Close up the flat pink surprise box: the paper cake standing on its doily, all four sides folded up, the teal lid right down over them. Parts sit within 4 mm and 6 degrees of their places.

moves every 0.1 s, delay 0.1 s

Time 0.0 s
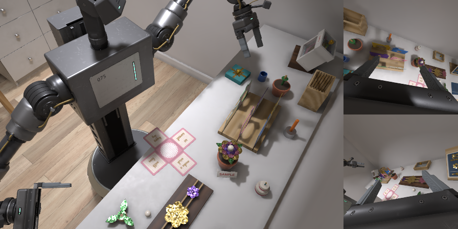C553 R428682308599511509504537407110e331717337 L577658444538577449440478423110e541617539

hold
R500498500 L500498500
R500493500e500493500 L500493500e500493500
R500486500e500486500 L500486500e500486500
R500479500e500479500 L500479500e500479500
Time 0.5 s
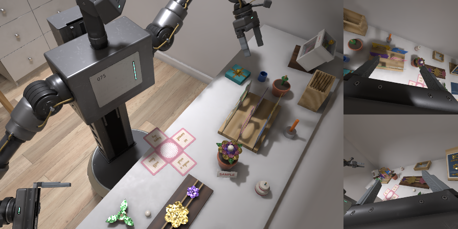C553 R428680307599511509504537407110e331716337 L577656444538577449440478423110e541616539

R500474500e500476499 L500474500e499476500
R500472500e500474498 L500472500e498474499
R500475500e500476499 L500475500e499476500
R500477500e500478500 L500477500e500478500
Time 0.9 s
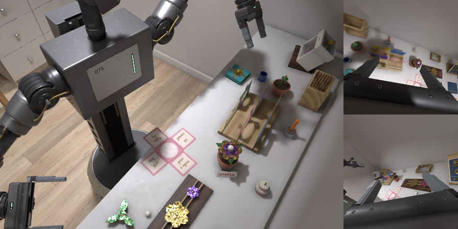C553 R428669307599511509504537407110e331707337 L577646444538577449440479423110e540607539

R500478500e500479501 L500479500e500479500
R500478500e500479500 L500479500e500478500
R500479500e500479501 L500479500e500478500
R500478500e500478501 L500477500e500478500
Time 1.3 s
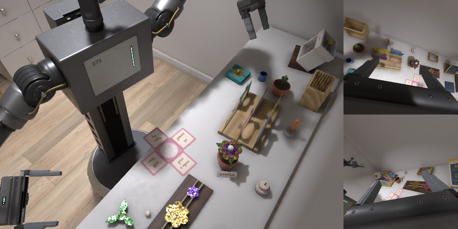C553 R428660307599511509504537407110e331697337 L577637444538577449440478423110e540598539

R500478500e500478501 L500477500e500478500
R500477500e500477500 L500477500e500478500
R500479501e500479501 L500479501e500479500
R500481500e500480502 L500481500e501480501
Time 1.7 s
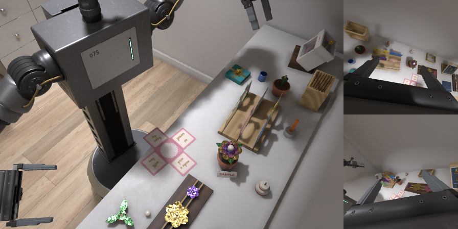C553 R428652307599511509504537407110e331689337 L577628444538577449440478423110e540589539

R500486500e500483503 L500486500e503483501
R500492500 L500493500e503490501
L500498500
hold
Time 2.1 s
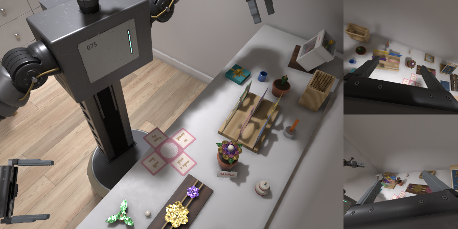C553 R428647308599511509504537407110e331682338 L577623444538577449440478423110e541582539

hold
hold
hold
B498500500
B490500500
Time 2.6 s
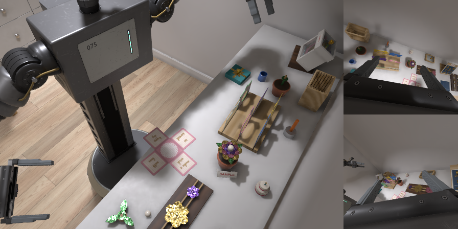C553 R428647308599511509504537407110e331682338 L577623444538577449440478423110e541582539

B482500500
B482500500
hold
hold
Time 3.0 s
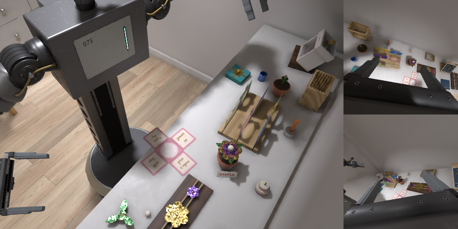C553 R423646313599511509504537407110e327682342 L572623450538577449440478423110e537582544

hold
hold
hold
hold
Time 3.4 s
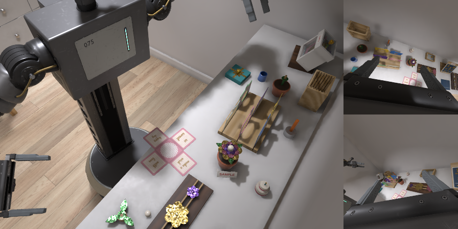C553 R425647311599512509504537407110e327682342 L574624448538578449440479423110e537582544

hold
hold
hold
hold
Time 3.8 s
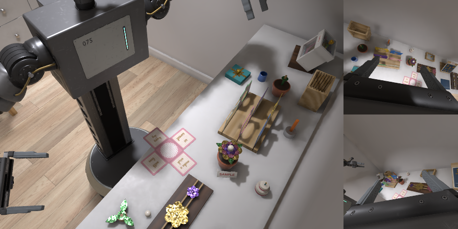C553 R424647312599511509504537407110e327682342 L573623449538577449440478423110e537582544

L499499500
L497498499499501500500
L497497496499502500500
L498497492498503500500
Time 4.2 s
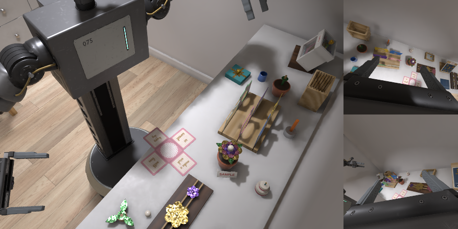C553 R424647312599511509504537407110e327682342 L572623448537577448440478423110e537582544

L497496490498504499500e507505498
L495495488497505499500e509508498
L494493487496506499500e509508498
L493491485495507499500e509508498
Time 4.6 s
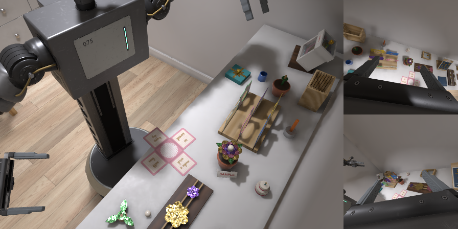C553 R424647312599511509504537407110e327682342 L571621444535575444435476428110e539584543

L492489484494507499500e510509498
L491488482493508499500e511511498
L489486481492509499500e511512498
L488484482492509499500e512513497
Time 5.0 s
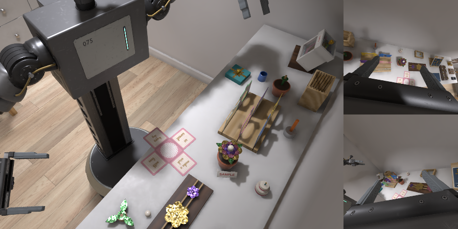C553 R424647312599511509504537407110e327682342 L567617437530569434427472437110e543587542

L488482483491509499500e513515498
L488480484490510499500e513517498
L487477485489510499500e513519499
L487475488488510498500e512520499
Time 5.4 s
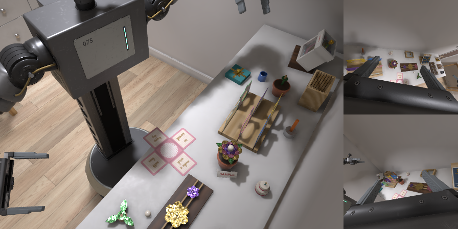C553 R424647312599511509504537407110e327682342 L562609430521560423420466451110e548592541

L487472490486510498500e512523501
L487469494485510498500e511524502
L489467498485509497500e510524502
L490465503484508497500e509526503
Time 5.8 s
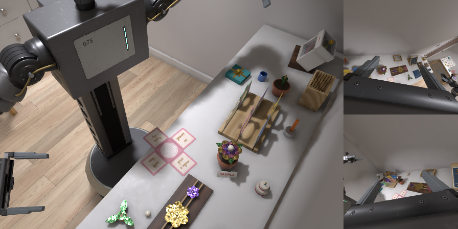C553 R424647312599511509504537407110e327682342 L558599427512546412414461468110e552601541

L492463508483507497500e508528504
L494461515481506497500e506532507
L500459524479503498500e503535510
L513459537476498502500e499544516
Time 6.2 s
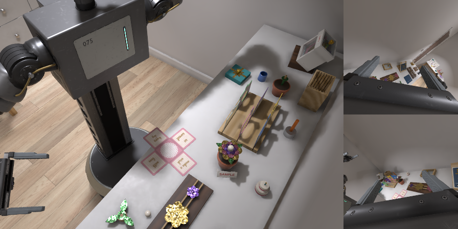C553 R424647312599511509504537407110e327682342 L554582431504520402410459488110e555612543

L527471547475494509500
L532498549481495517500
L523533540491503524500e485562519
L502565526503514526500
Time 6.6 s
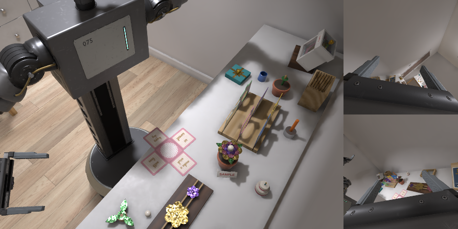C553 R424647312599511509504537407110e327682342 L563574447509494401415447496110e554631549

L479579515510523525500
L462577513513529523500
L453573517513532523500
L448565524511534522500
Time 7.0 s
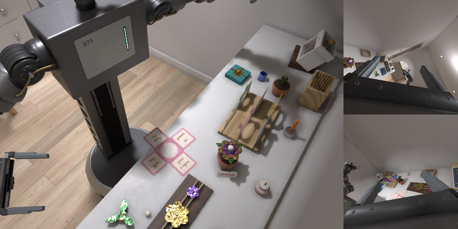C553 R424647312599511509504537407110e327682342 L555605456478503402443418510110e546654555

L446561531508536524500
L453554531505535527500e476550494
L473543516500527526500e485550483
L497530493497516523500e497544472
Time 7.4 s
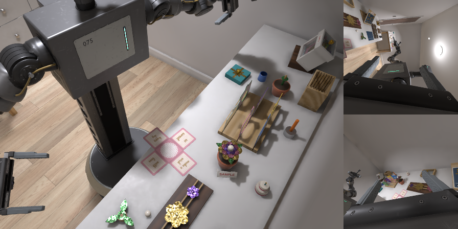C553 R424646312599511509504537407110e327682342 L536629468437495423482404520110e536673555

L512523473497509520500e507537465
L516520461498506518500e512532461
L512520455499506517500e513530457
L506519450500507516500e513528453
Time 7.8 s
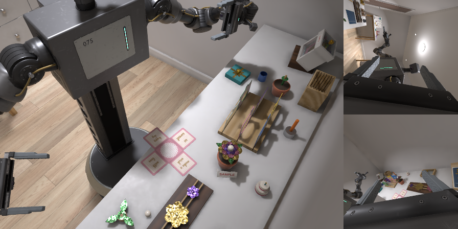C553 R424647312599512509504537407110e327682342 L540638457431473432513404525110e537690542

L500517446502509514500e514524449
L493515442503511512500e515519446
L486513438504512510500
L479511437505513508500
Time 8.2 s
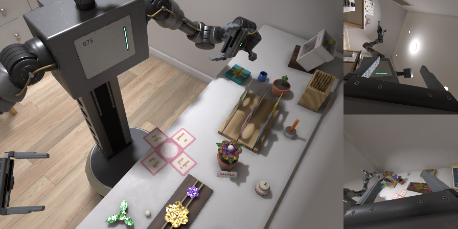C553 R424646312599512509504537407110e327682342 L539645435428461442534408520110e542700522

L471509437507515506500
L464507439508515503500
L457507440509516500500
L452507443510516497500e515488441
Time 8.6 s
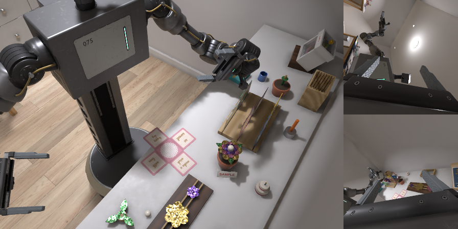C553 R424647312599512509504537407110e327682342 L526648410420460455544410503110e548702498

L448508448510515494500e514483444
L444510453511515491500e512479445
L442513459511515489500e510476445
L442517465511514486500e509472448
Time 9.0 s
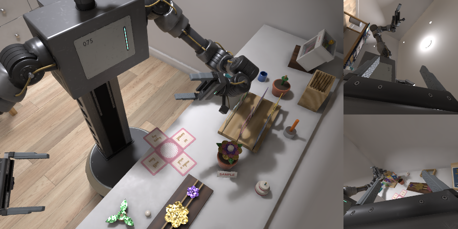C553 R424647312599511509504537407110e327682342 L505652390409472470534408481110e553696474

L443521470511513484500e507469450
L446525476511512482500e505465452
L451529481511511480500e503463456
L457533486510510479500e501462458
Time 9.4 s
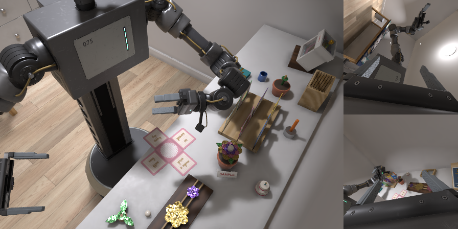C553 R424647312599511509504537407110e327682342 L482660379401496486509407463110e555685453

L464536490510509477500e499461461
L472538493509507477500e498461465
L480540495508506476500e497459468
L489541497507505476500e496460472
